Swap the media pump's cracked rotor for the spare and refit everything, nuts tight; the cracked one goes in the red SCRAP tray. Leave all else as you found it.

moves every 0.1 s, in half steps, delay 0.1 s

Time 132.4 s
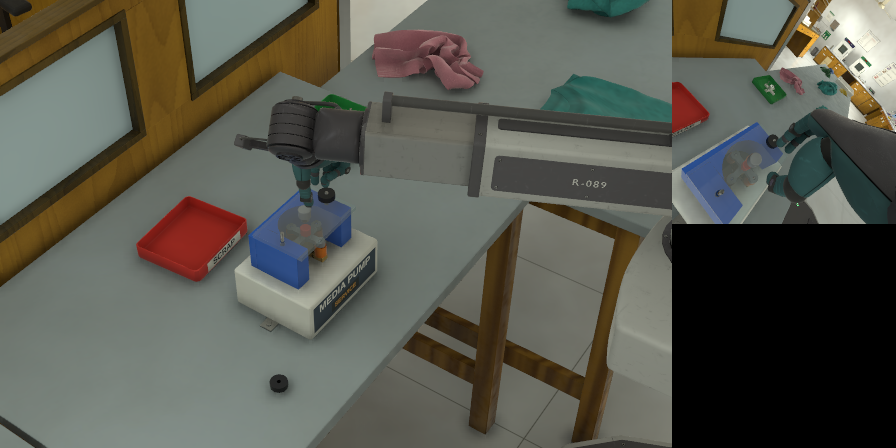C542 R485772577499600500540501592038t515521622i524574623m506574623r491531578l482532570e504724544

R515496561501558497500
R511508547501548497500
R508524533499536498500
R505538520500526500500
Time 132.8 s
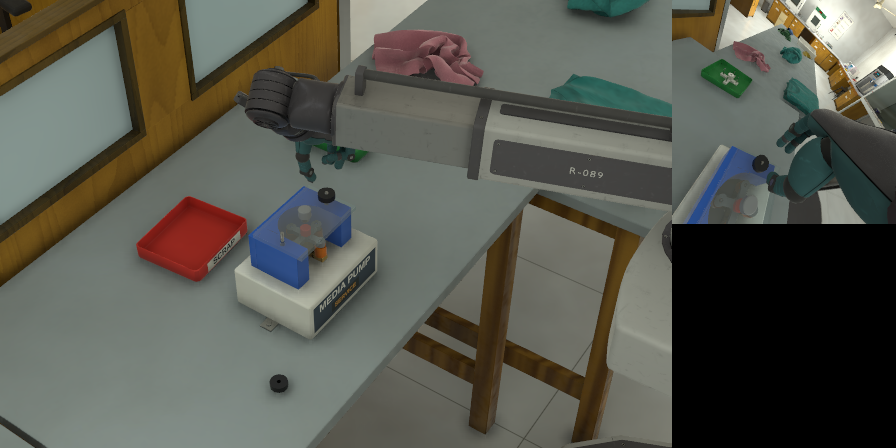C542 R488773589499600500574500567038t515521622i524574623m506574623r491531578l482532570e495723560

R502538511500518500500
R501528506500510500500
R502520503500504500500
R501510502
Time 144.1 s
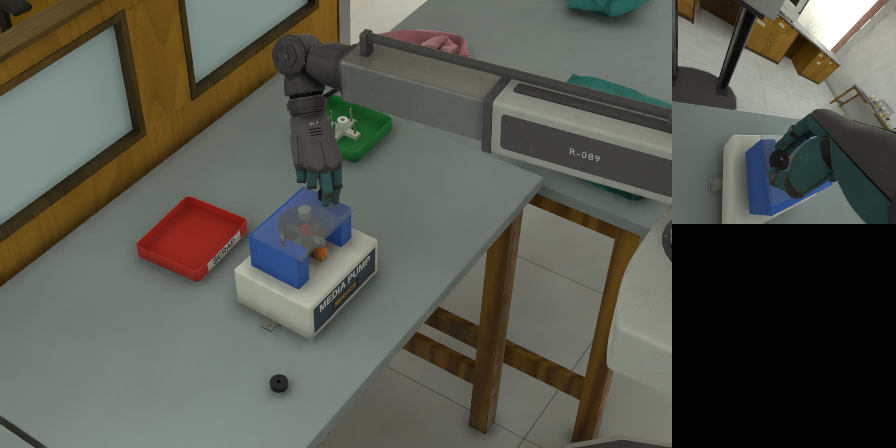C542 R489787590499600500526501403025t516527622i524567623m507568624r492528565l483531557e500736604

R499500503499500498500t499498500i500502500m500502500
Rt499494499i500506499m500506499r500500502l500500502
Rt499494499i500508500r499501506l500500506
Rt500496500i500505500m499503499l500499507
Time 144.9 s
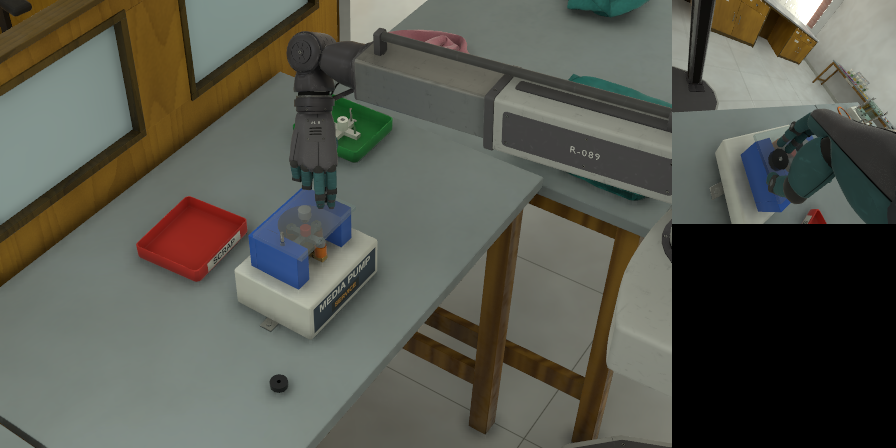C542 R488787590500600501491501400038t515521622i524574623m506574623r491530576l482531566e506736605

R501500502500616500500r500501502l500501505
R501500502501616502500
R501498502501616502500l500501502
R501498502501616502500l500500501
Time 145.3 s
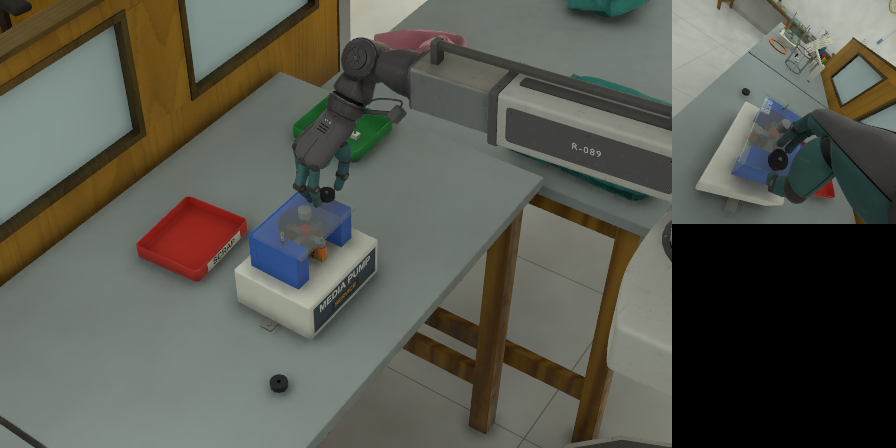C542 R489787590501600500417501444038t515521622i524574623m506574623r491532579l482532570e527736597

R501500502501612502500
R501500502501608502500l500500501
R500500500503606501500
R498498501503604501500
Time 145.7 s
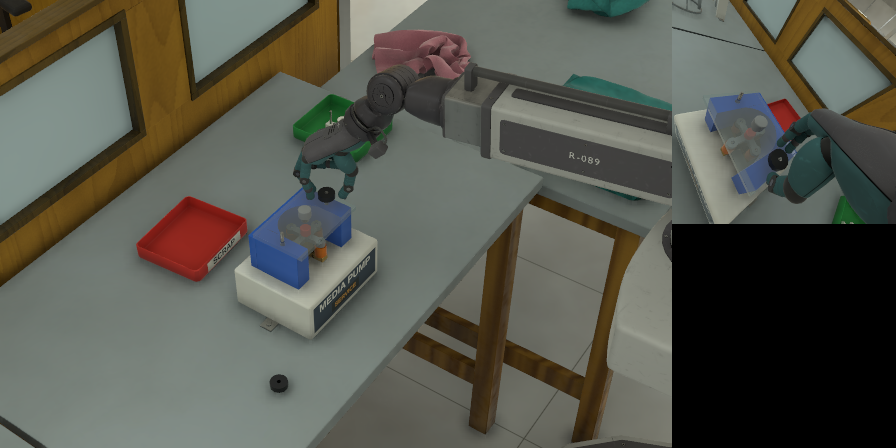C542 R489787590501600499403501524038t515521622i524574623m506574623r491532579l482532570e538735579

R498498501503604501500
R498500501504610500500
R498500504504612500500
R499498505503614498500
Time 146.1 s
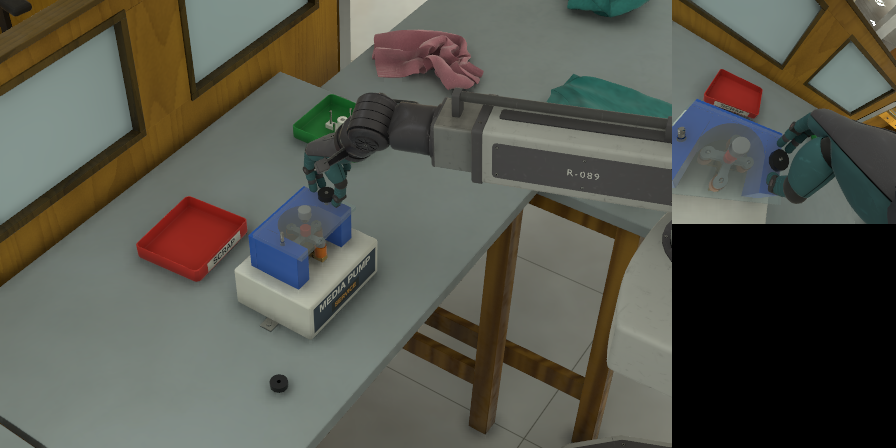C542 R489787590500600499442501582038t515521622i524574623m506574623r491532579l482532570e531735562

R499498503502616499500
R499500503502616499500
R500500504501614497500
R499500503500614496500
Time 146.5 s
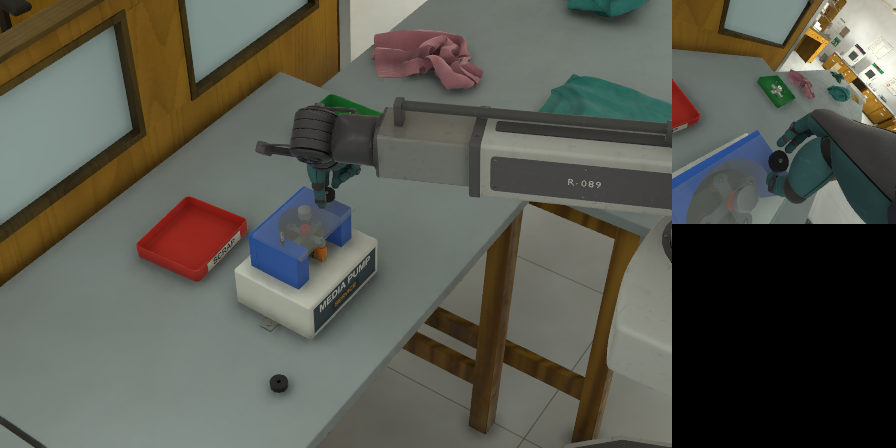C542 R489787590498600500536501593038t515521622i524574623m506574623r491532579l482532570e510736557

R499500503500608496500t500502500m500499500
R499500503501576497500t500505500i500496500m500495500
R500498504499544498500t500505500i500493500m500492500
R501498502499520498500t500505500i500491500m500496500
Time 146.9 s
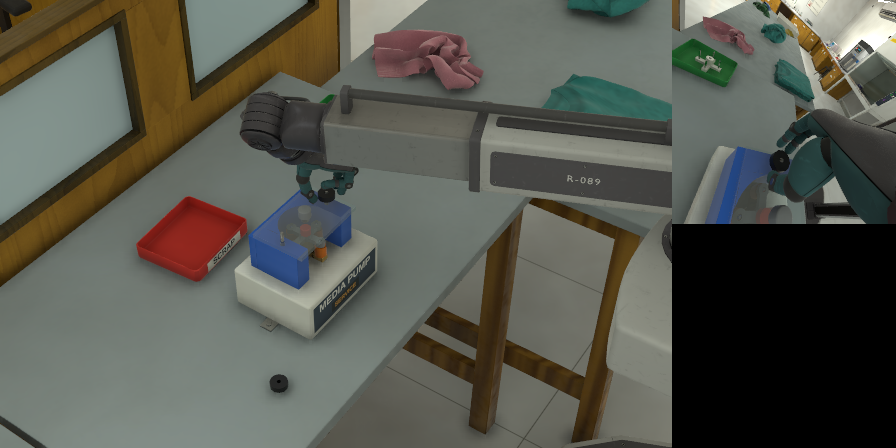C542 R489787590499600501586500550033t515524622i524572623m506571623r491532579l482532570e492736565

R499500503t500504500i500498500m500496500
Rt500499500i500497500m500497500
Rt501511496i499497499m500495498r500499498
R501500502498488501500t503529487i498487496m499486494r500499496l501500497
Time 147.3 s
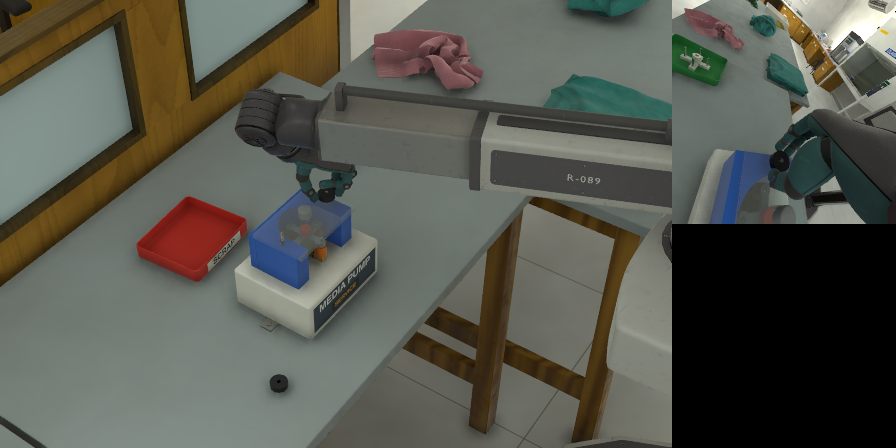C542 R489787591500600501589500546026t515526622i524566623m506567623r491532579l482532570e490736567

R501500502498446501500t506543476i497479493m499478489l501499496
R501500502500406500500t506540478i497481493m499479490r500499496l502499496
R502498503500390500500t505540477i497480493m499479489r500499496l502499496
R500498504500386500500t505541476i497479493m499478489r500499496l501500496
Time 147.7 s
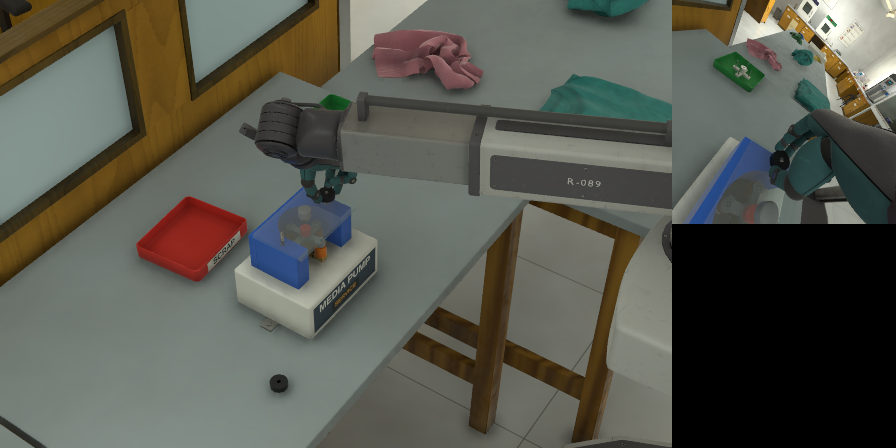C542 R488787590500600499557501582020t517529621i523564622m505565622r491530575l483531566e497736561

R502498503501384502500t503539478i498481493m501481491r500499496l501499496
R502498503501384502500t502535482i498483495m502484493r500499496l501499496
R499500503501386502500t501530486i497487496m500487494r500499496l501500496
R500498504499386503500t499524491i498491498m500490496r500499496
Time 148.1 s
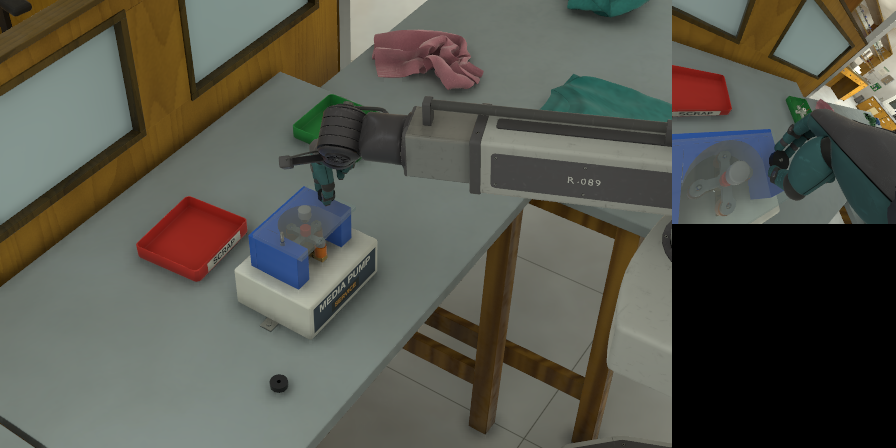C542 R488787590501600499473501596020t517529621i524564622m506565622r492529571l484530560e520735557

R500498504499390503500t498518493i498494498m500492497r500499496
R500500504499394503500t497512496i499496499m500495498r500500496l500500498
R500498504499396503500i499495499r500500496
R500498504499396503500t499520493i499491498m500490496
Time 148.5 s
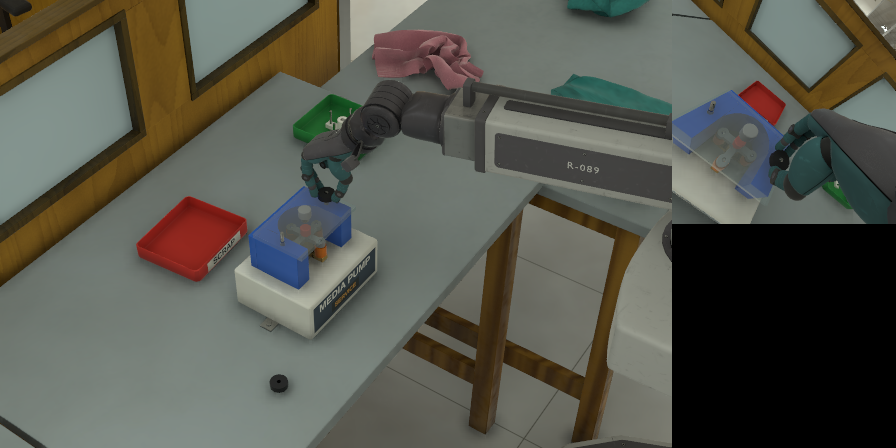C542 R489787590501600500411501545022t516528621i524565622m506566622r492528567l484531557e536735568

R500500504498392501500t501531486i498485495m499484493l500500501
R499500505498388501500t502536482i497482494m499481491r500501498
R499498505497386502500i497482494
R499498505497386502500t503538480i497480494m500480491r500501497
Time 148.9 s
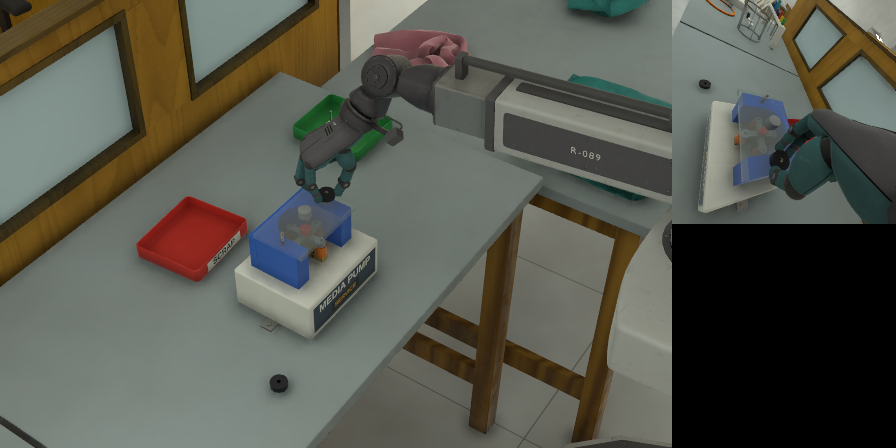C542 R489787590501600502403501475021t516529621i524564622m505565622r492528565l483531556e535735586

R499498505498384501500t503537481i498481494
R498498504497384499500t502535482m500482492
R498500504496384498500t501531485i497484495m499483493l500501500
R498500504499386498500t501525490i497488497m499487495
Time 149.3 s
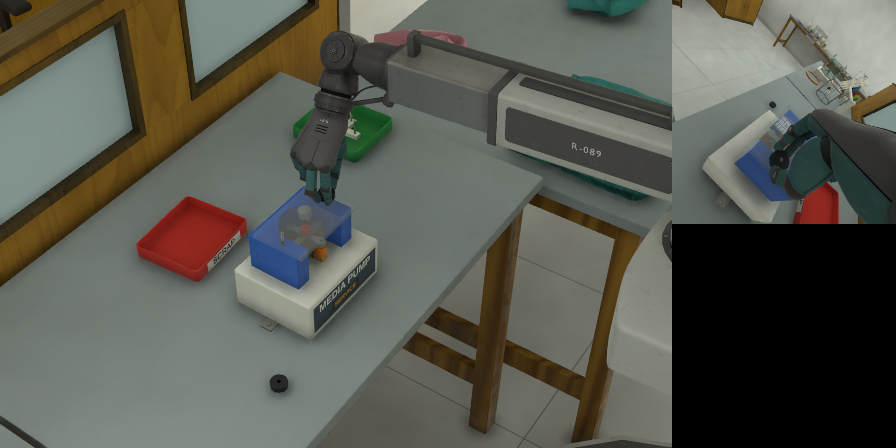C542 R489787590499600501467501405020t515530621i525564622m506566622r492529564l483531557e518736602

R498498504499410498500t500512496i499495499m500494498r500500499l500500501
R497498502499444498500t500499500i501499500m501500500r500500501l500499501
R498500501499472498500i501500500m501500500
R499500503499490498500t499499500m501501500
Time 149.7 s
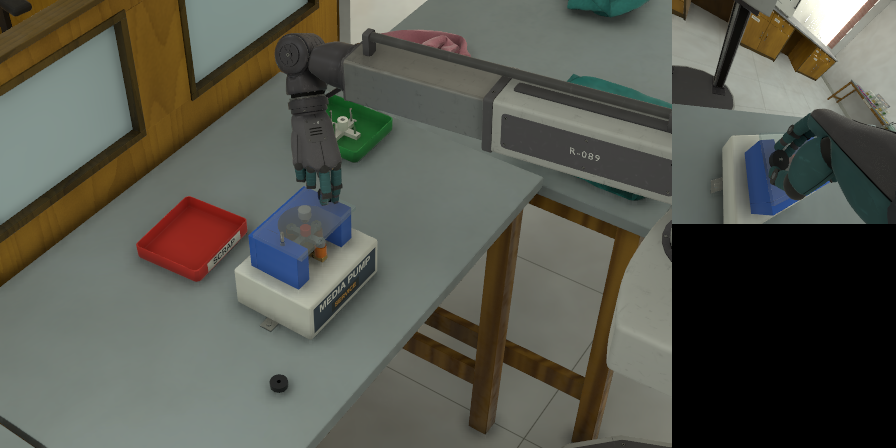C542 R489787590499600501524501403024t516528622i525566623m506567623r492529564l482531557e501736604

Ri500501500
Rt499499500i500501500m500502500
Rt500494500i499506500m500506500r500500502l501500502
Rt500493500i499509500m500508500r500499505l501499505
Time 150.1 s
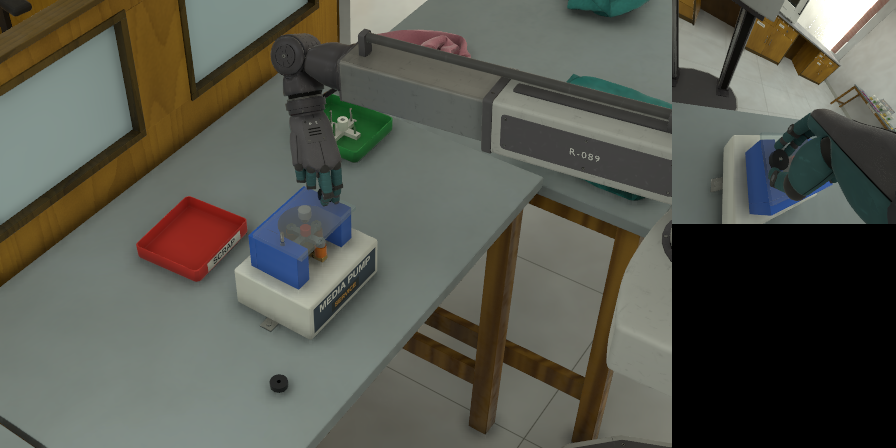C542 R489787590500600500526500403027t515527622i526567623m506569623r492529565l482530557e500736604

R501500502500526500500t500495500i499507500m500505500r500499506l500501507
R500500500500572500500t500499500i499502500m500501500r499500506
R501500502500604500500l499502508
R501498502500614500500r499501503
